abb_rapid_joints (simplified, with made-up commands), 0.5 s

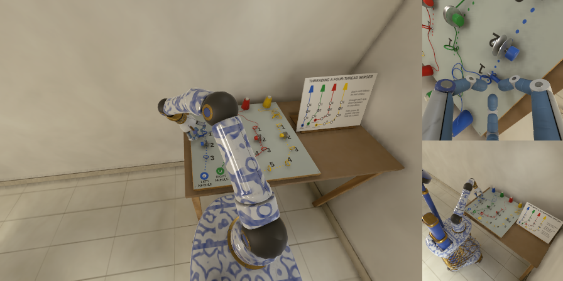R joints -14 50 25 78 -51 75 -33, 580 143 825, 14 -51 -85, 7 86 -51, 22, tips 0 -19 132, 17 10 133, -16 9 133. Torso joints 437. Base. Head -6 51. Camera 15 143 1455, 62 -7 -78, -11 -99 0
MoveAbsJ [-14.1,49.9,24.7,78.4,-51.2,75.1,-32.8], v10, fine, tool0;
g_MoveTo 21.9;
Set_thumb [0.0,-18.8,132.4];
Set_index [16.6,9.6,132.8];
Set_middle [-16.2,9.4,132.8];
Set_torso [437.1];
Set_base [0.0,0.0,0.0];
Set_head [-6.5,51.4];

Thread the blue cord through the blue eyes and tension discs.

MoveAbsJ [-19.7,55.0,23.1,72.6,-56.8,82.9,-45.5], v50, fine, tool0;
g_MoveTo 21.7;
Set_thumb [0.0,-18.4,132.3];
Set_index [16.2,9.2,132.7];
Set_middle [-15.6,8.6,133.1];
Set_head [-6.4,51.4];
